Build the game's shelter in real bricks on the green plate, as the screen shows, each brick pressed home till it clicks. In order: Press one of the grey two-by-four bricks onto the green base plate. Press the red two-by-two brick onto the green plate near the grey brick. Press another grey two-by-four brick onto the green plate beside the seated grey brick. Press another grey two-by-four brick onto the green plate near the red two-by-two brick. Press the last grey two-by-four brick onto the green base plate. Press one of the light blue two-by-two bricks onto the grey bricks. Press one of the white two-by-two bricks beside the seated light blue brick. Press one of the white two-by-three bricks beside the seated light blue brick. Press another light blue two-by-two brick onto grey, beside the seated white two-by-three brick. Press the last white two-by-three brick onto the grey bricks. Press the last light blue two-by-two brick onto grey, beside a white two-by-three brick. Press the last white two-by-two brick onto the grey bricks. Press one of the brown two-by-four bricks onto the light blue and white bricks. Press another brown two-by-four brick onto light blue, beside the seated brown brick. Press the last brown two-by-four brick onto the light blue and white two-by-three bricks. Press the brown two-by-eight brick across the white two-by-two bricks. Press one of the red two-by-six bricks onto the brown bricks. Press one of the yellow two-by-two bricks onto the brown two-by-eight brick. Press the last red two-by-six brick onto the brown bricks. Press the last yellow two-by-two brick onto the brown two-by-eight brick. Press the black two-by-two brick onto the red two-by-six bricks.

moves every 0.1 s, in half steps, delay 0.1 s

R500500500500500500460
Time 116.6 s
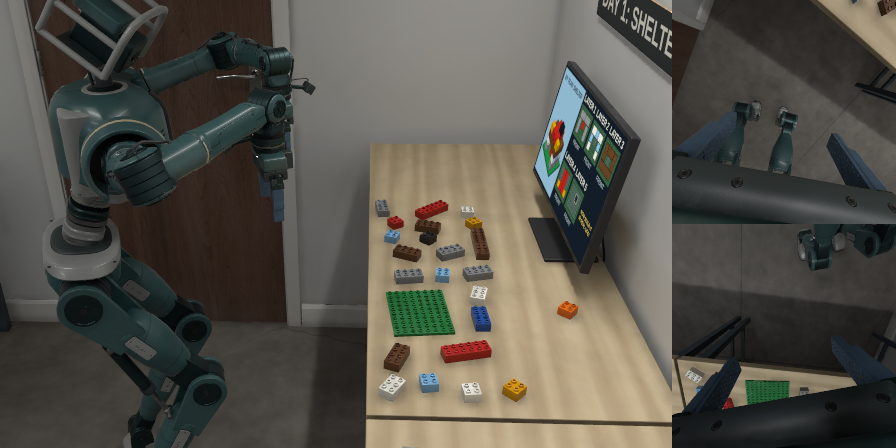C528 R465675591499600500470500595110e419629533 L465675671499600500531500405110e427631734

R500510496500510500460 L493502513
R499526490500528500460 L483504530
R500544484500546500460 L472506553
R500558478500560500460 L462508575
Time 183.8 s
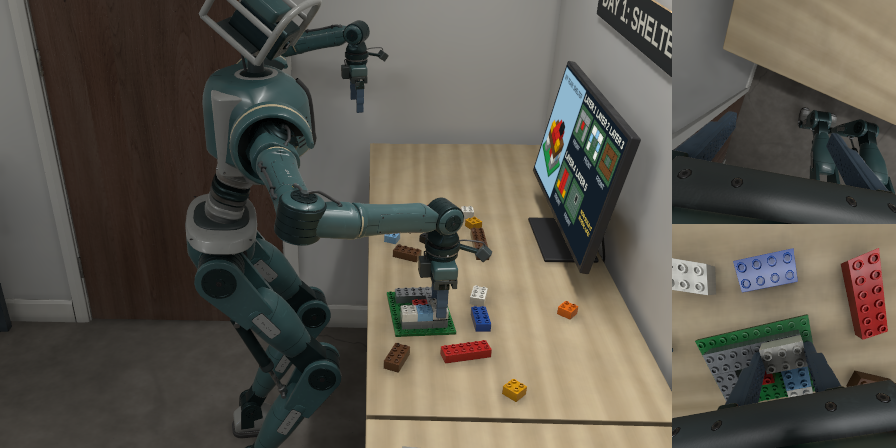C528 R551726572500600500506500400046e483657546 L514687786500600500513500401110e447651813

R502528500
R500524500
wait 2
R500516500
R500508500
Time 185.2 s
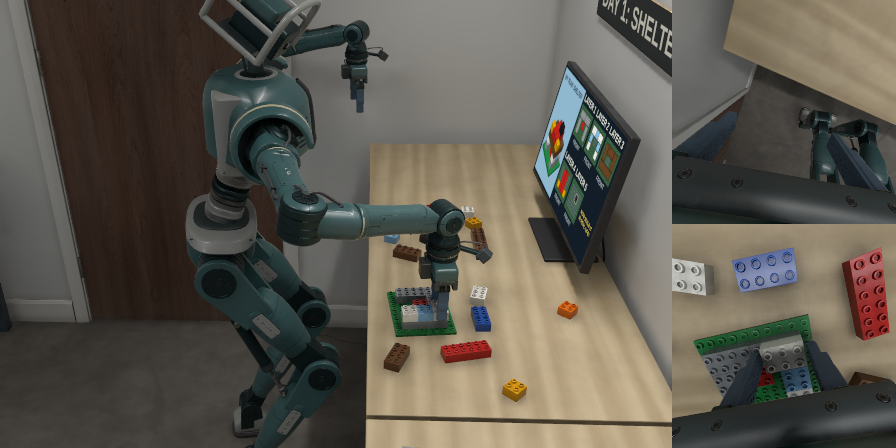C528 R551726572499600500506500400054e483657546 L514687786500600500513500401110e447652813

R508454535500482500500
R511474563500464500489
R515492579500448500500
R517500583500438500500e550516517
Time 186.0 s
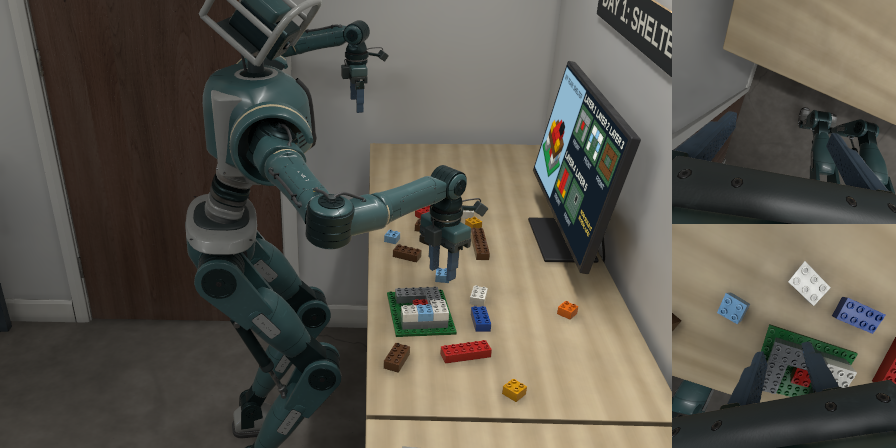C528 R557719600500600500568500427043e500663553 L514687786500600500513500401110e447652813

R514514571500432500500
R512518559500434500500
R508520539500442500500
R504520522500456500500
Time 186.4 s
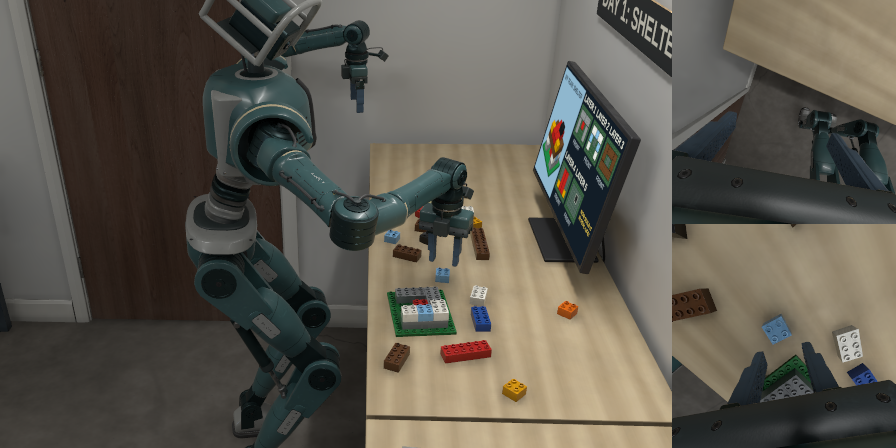C528 R559722613500600500593500463043e508666559 L514687786500600500513500401110e447652813

R501514508500476500500
R500506502
hold
hold
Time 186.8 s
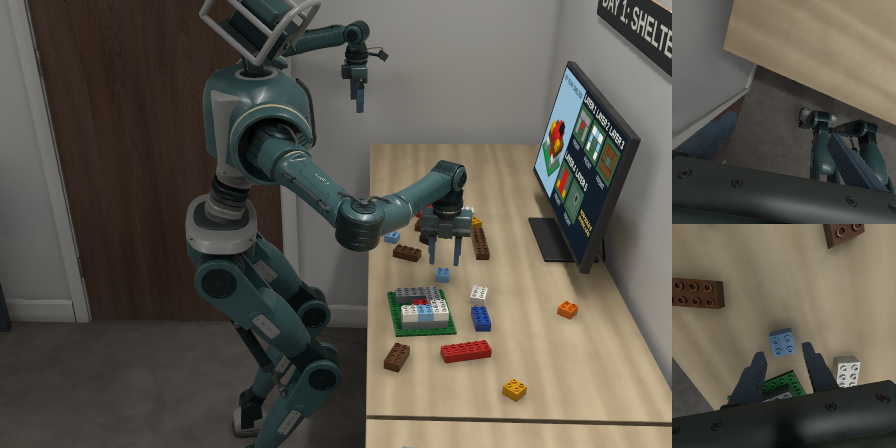C528 R560725616500600500599500484043e510668560 L514687786500600500513500401110e447652813

R498516500
R498532502
R498538502
R500534500
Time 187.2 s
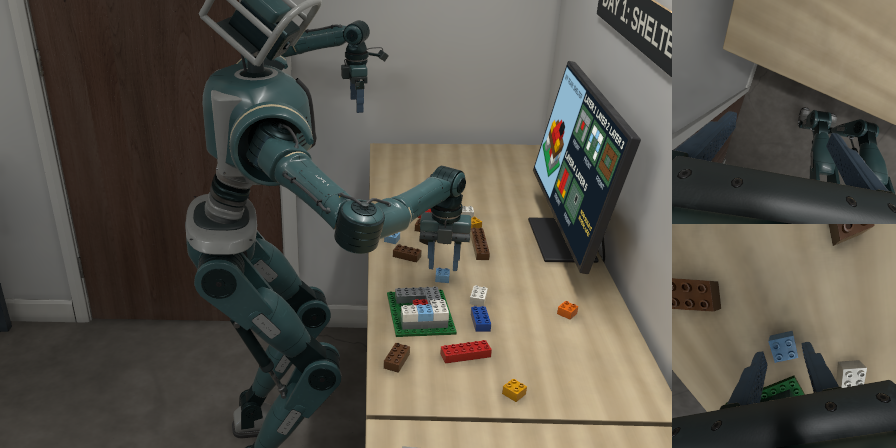C528 R559730617500600500599500483043e510670561 L514687786500600500513500401110e447652813

R500522500
R500512500
hold
hold
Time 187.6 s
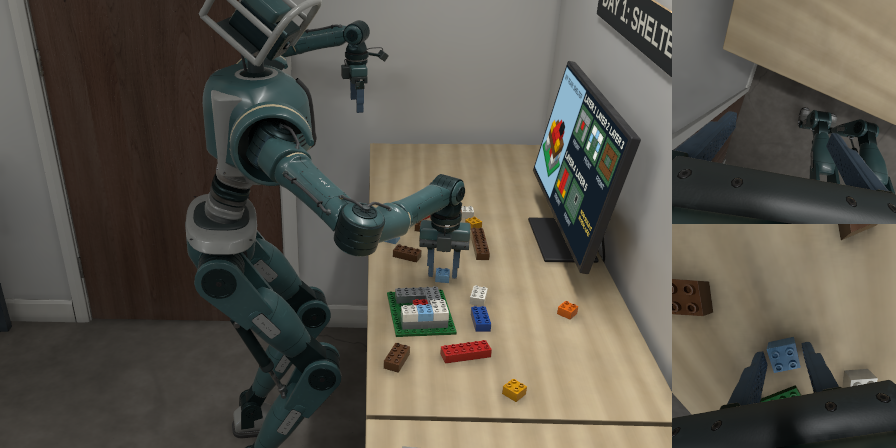C528 R559733617500600500599500483043e509671561 L514687786500600500513500401110e447652813

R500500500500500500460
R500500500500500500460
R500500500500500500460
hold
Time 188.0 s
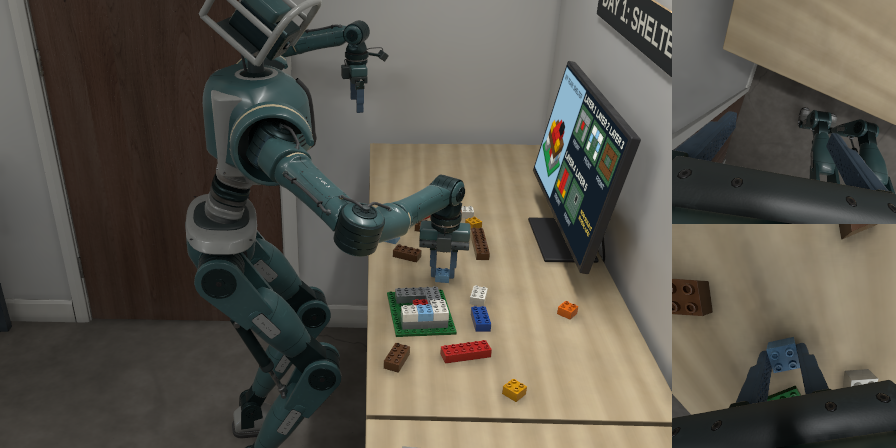C528 R559733617500600500599500483031e509671561 L514687786500600500513500401110e447652813

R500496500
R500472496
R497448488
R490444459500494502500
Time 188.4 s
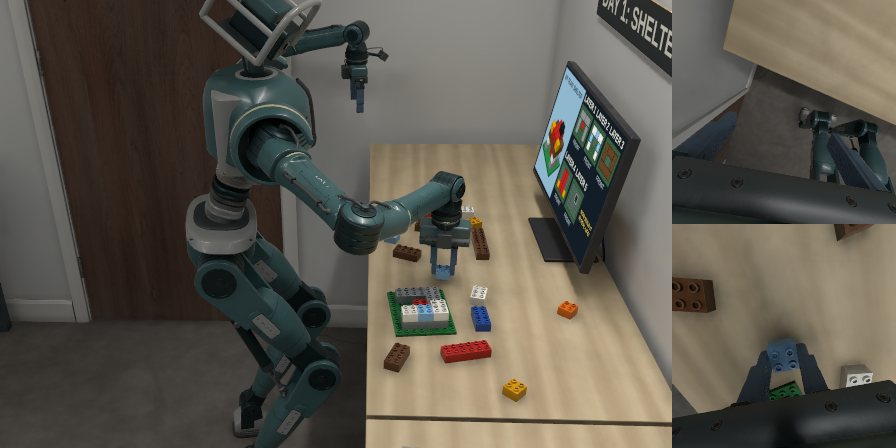C528 R559729616500600500599500483031e509670560 L514687786500600500513500401110e447652813

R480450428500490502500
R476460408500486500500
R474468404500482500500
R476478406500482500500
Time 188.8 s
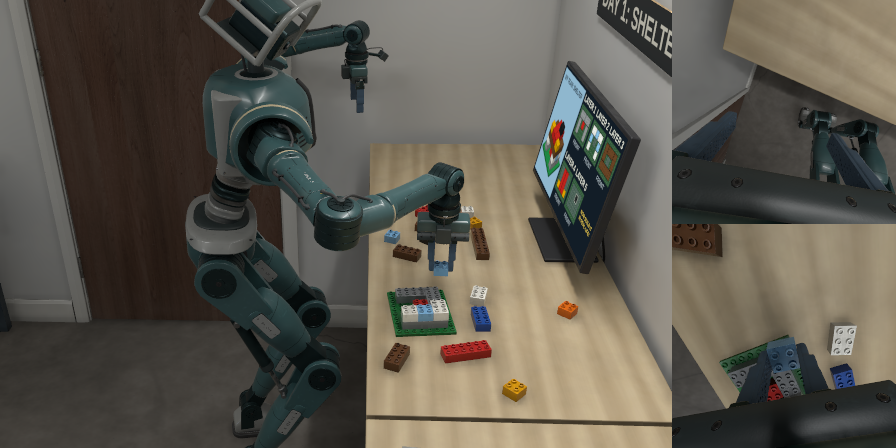C528 R555719600500600500600500492031e500663553 L514687786500600500513500401110e447652813

R479486414500482500500
R483502435500484500500
R490512461500488502500
R496512482
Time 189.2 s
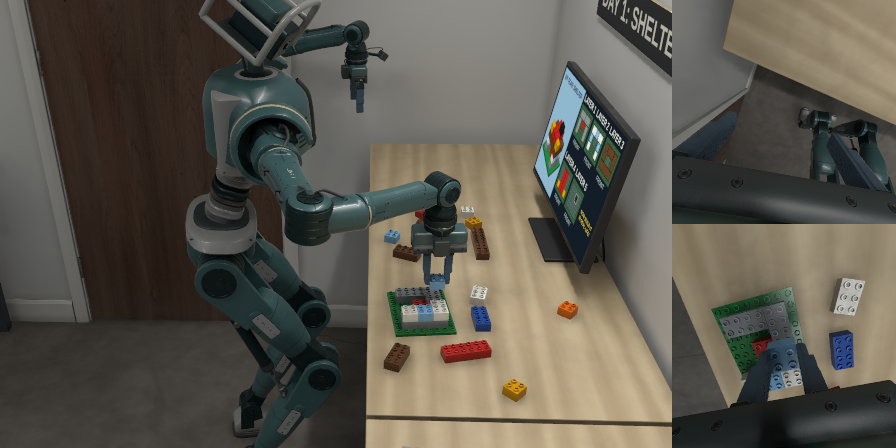C528 R551718583500600501600500505030e485657547 L514687786500600500513500401110e447652813

R498504496498498500500
hold
R500500500
R502504500
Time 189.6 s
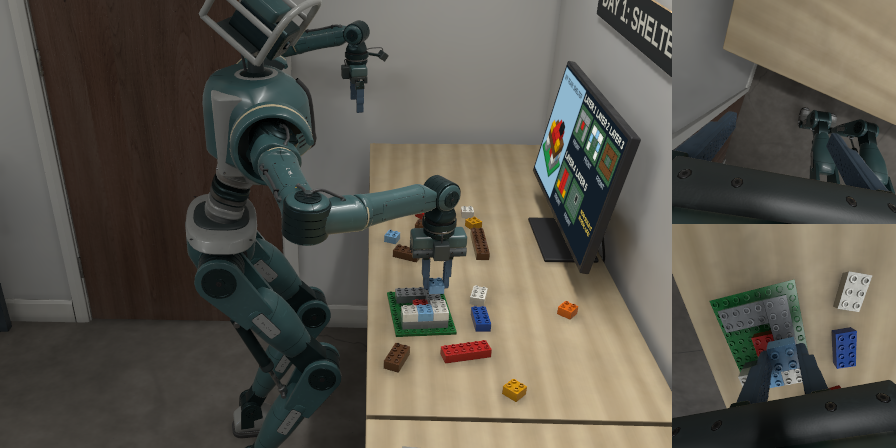C528 R551719583500600500600500506030e485657547 L514687786500600500513500401110e447652813

R502516500
R502528500
R502528498
R502522496
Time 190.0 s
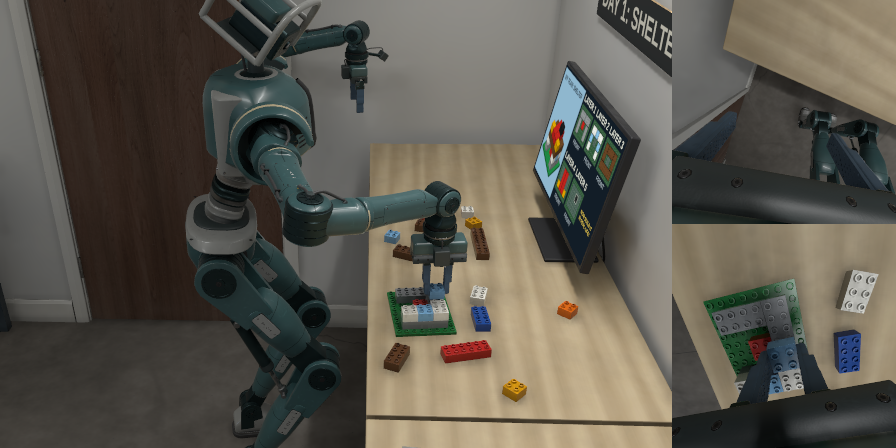C528 R551723583500600500600500506030e486658547 L514687786500600500513500401110e447652813

R502518498
R500516500
R500516500
R500516500
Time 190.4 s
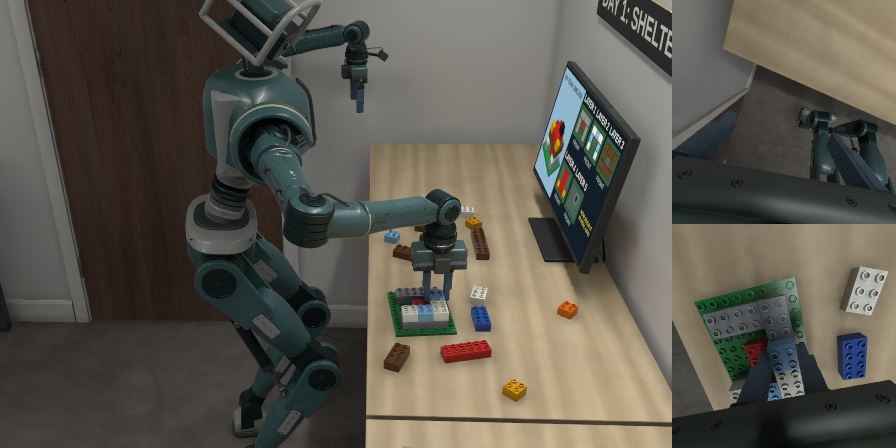C528 R551726582500600500600500506030e486658547 L514687786500600500513500401110e447651813

R500522500
R500526500
R500524500
hold
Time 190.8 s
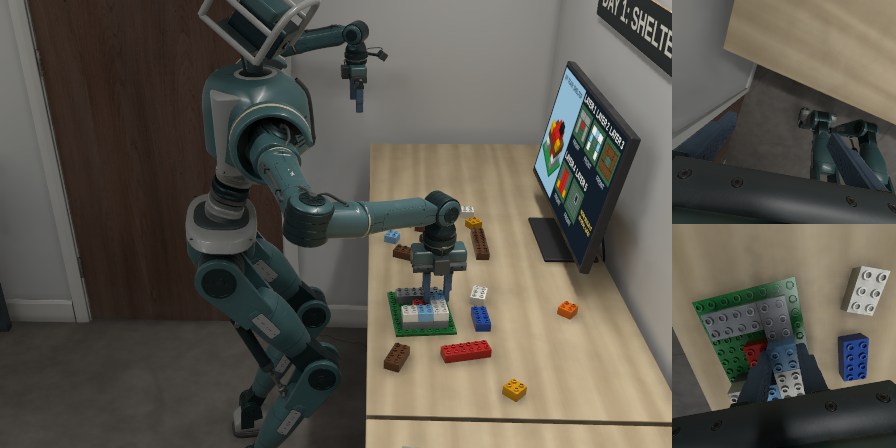C528 R551727582500600500600500506030e486659547 L514687787500600500513500401110e447651813

hold
R500516500
R500508500
R500504500
R500500500500500500510
R500500500500500500508
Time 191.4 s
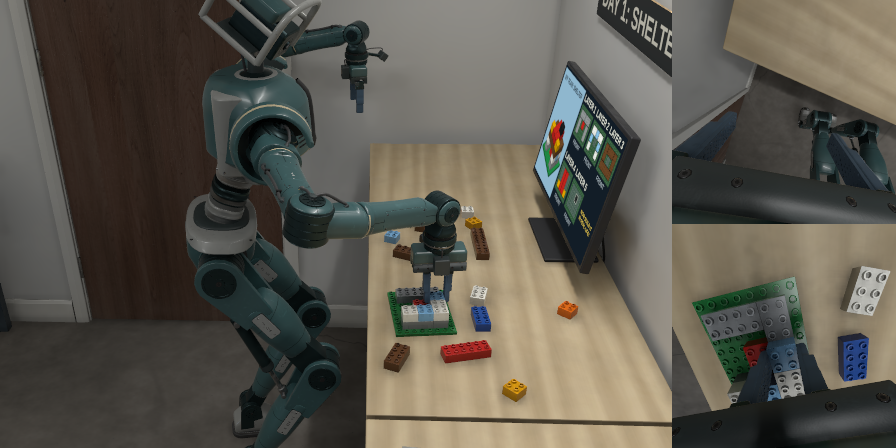C528 R551727582500600500600500506030e486659547 L514687786500600500513500401110e447652813

hold
hold
R500496500
R502472502
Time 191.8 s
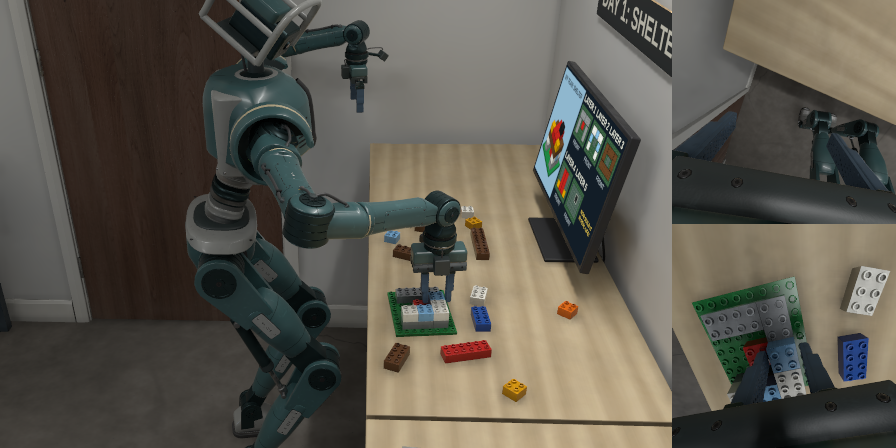C528 R551727582500600500600500506038e486659547 L514687786500600500513500401110e447652813

R509450505
R534456516502508500500
R564478529502516502505e561516522
R578496538500524502500
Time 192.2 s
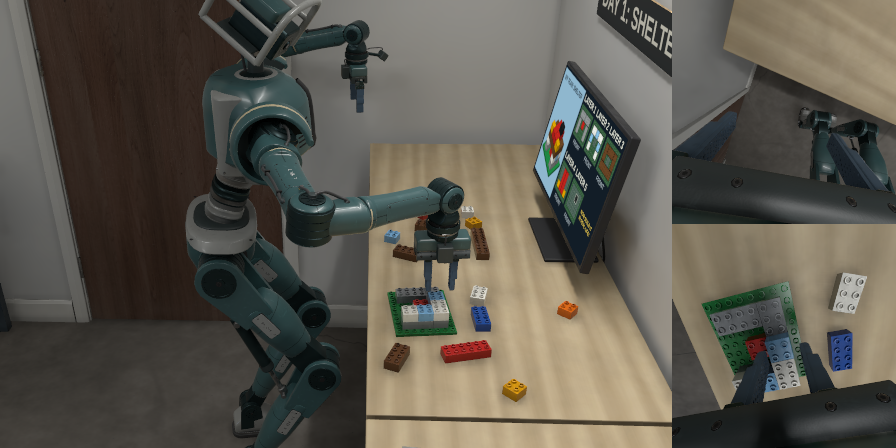C528 R556719585500600500600500502038e493660550 L514687786500600500513500401110e447652813

R581506540498530500500
R572516534500532498500
R559520528500530498500
R540524520500526500500
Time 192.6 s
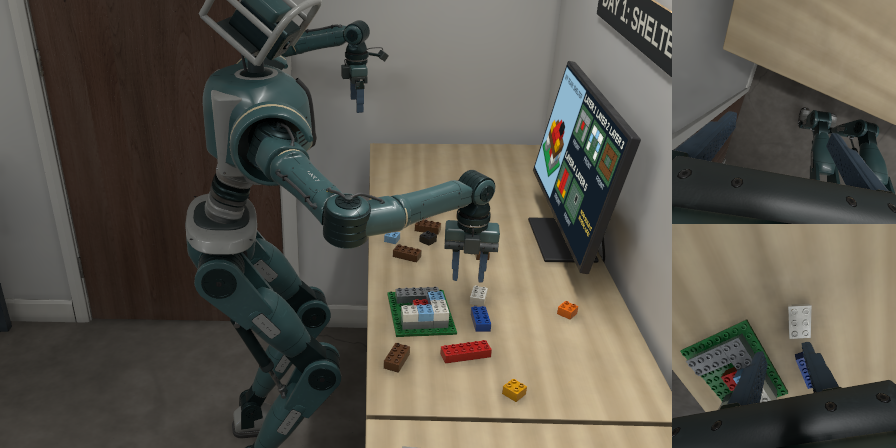C528 R571720592499600500599501483043e505664556 L514687786500600500513500401110e447651813

R523524512500520500500
hold
R502504500500504498500
hold
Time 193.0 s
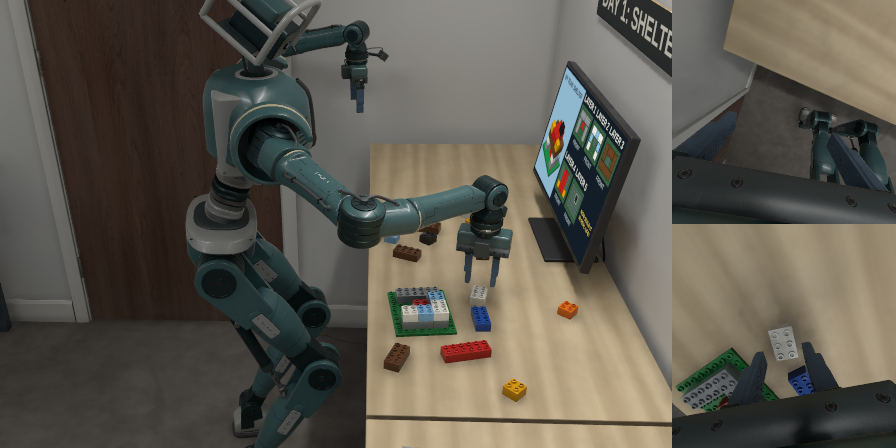C528 R577724595499600500595501469043e510667560 L514687786500600500513500401110e447651813

hold
R500518500
R500534502
R500540502
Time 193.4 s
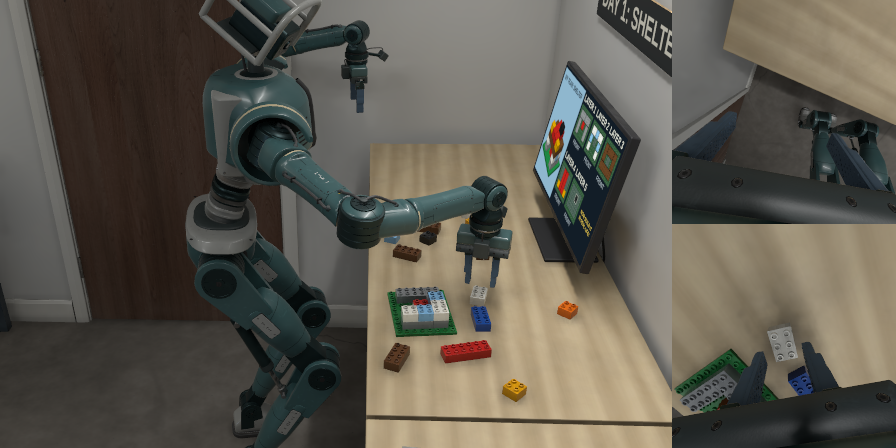C528 R577727595500600500595500468043e510668561 L514687786500600500513500401110e447651813

R500534502
R498522500
R500512500
hold
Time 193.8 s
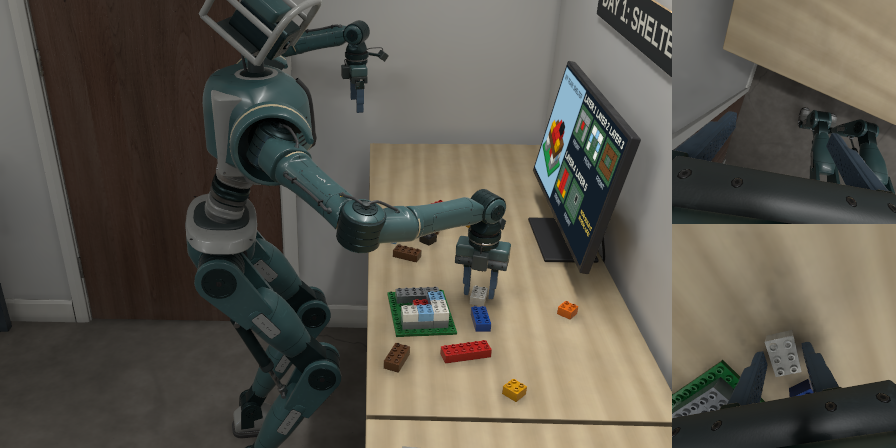C528 R577733595500600500595500468043e510669561 L514687786500600500513500401110e447651813

hold
R500500500500498500460
R500500500500500500460
R500500500500500500460
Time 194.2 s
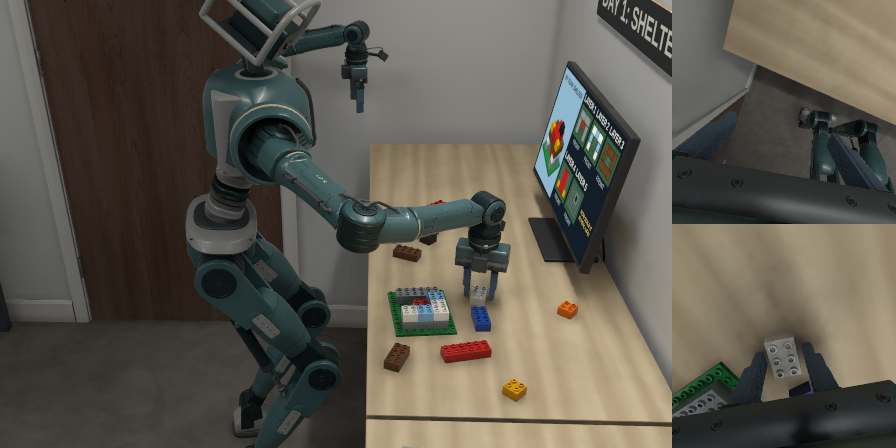C528 R577733595500600500595500469038e510669561 L514687786500600500513500401110e447651813

R500500500500500500467
hold
hold
R498496500
R496472500
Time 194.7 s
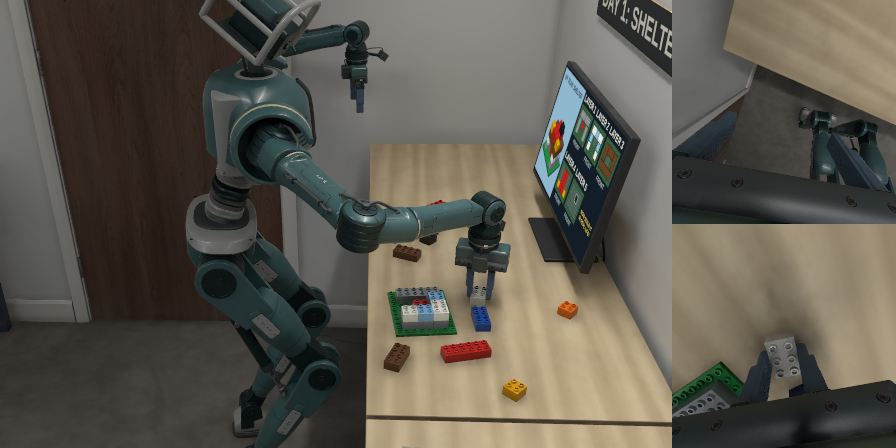C528 R577733595500600500595500468030e510669561 L514687786500600500513500401110e447651813

R490448499500498500500
R468440497500492500500
R443444494500484500500
R425454492500476502500
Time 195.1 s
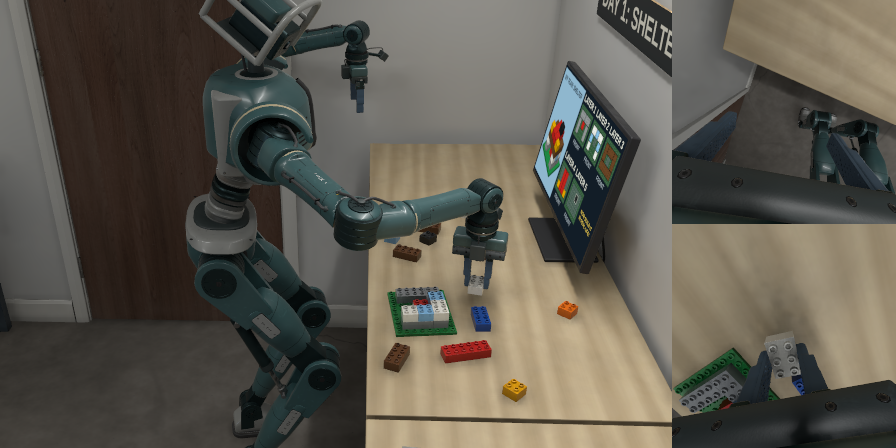C528 R574725595500600500596500471030e508666558 L514687786500600500513500401110e447651813

R419462493500472502500
R423476494500470502500
R431490495500470502500
R453508497500474500500
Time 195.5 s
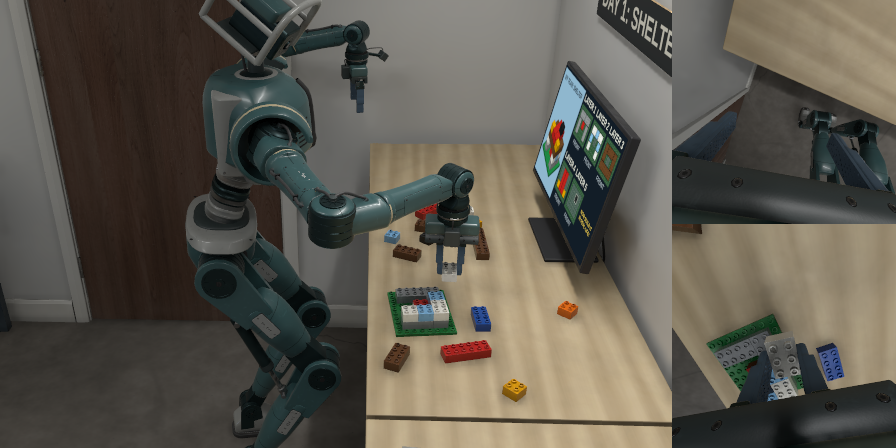C528 R556716593500600500600500493030e492660549 L514687786500600500513500401110e447651813

R478520498500480500500
R492516499500488502500
R498506500
hold
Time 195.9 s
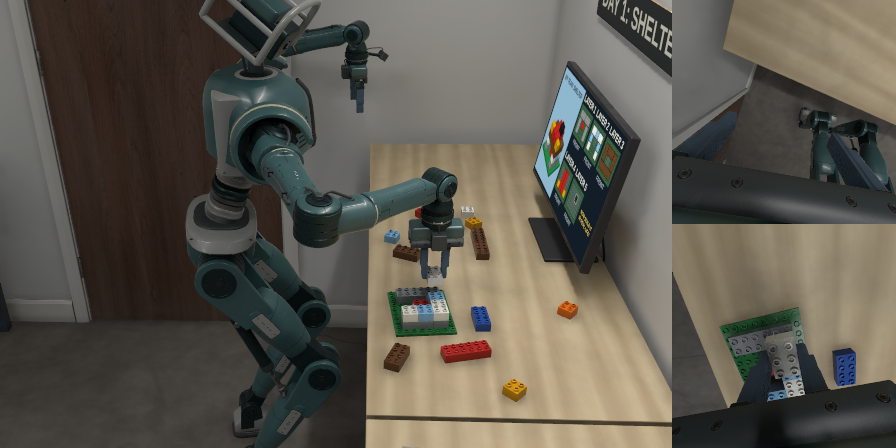C528 R551719593499600500600501506030e490659548 L514687786500600500513500401110e447651813

hold
hold
R502516500
R502530500
R502530498
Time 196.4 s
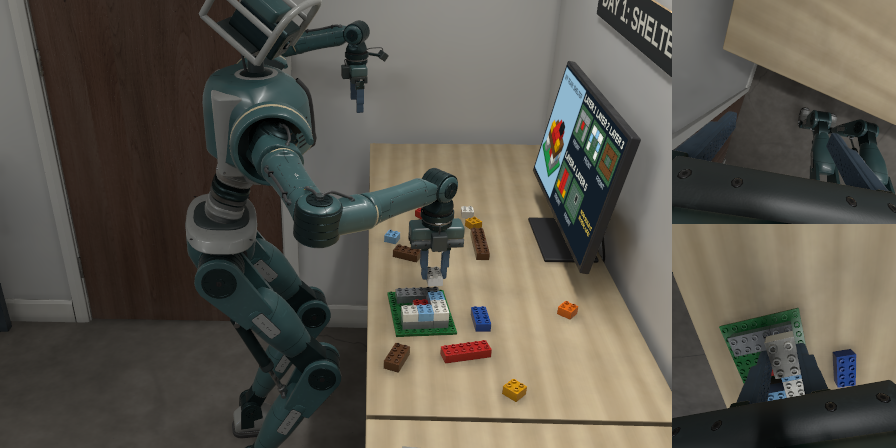C528 R551721593499600500600501506030e491660549 L514687786500600500513500401110e447651813

R500522496
R500518496
R500516498
R500516500
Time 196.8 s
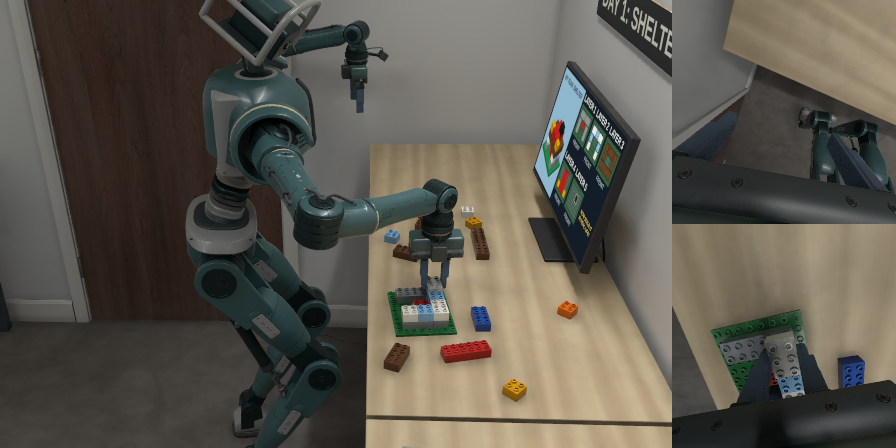C528 R551725592499600500600501506030e490660549 L514687786500600500513500401110e447651813

R500516502
R500522502
R500528500
R500524500
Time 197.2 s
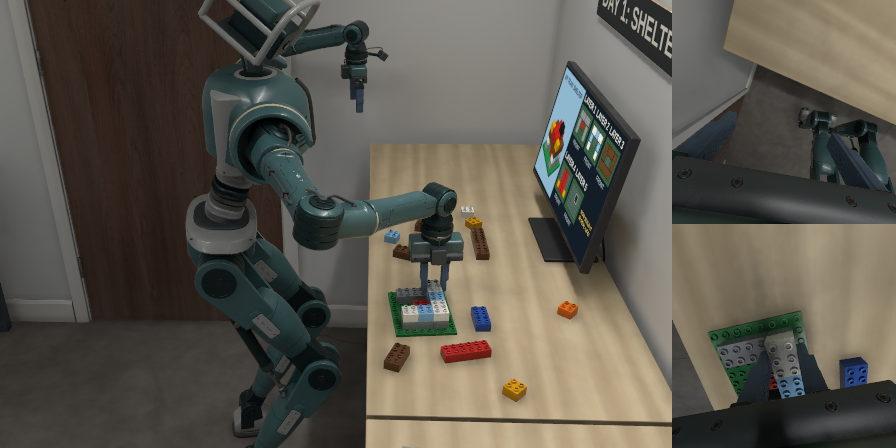C528 R551727592500600500600500505030e491661549 L514687786500600500513500401110e447651813

hold
hold
R500516502
R500508502
R500504502
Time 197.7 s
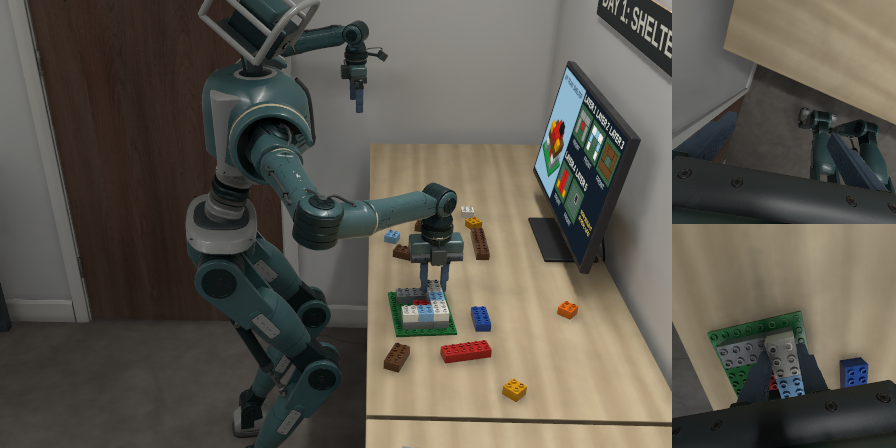C528 R551727592500600500600500505030e491661549 L514687786500600500513500401110e447651813

R500502502500500500510
R500500502500500500508
hold
hold
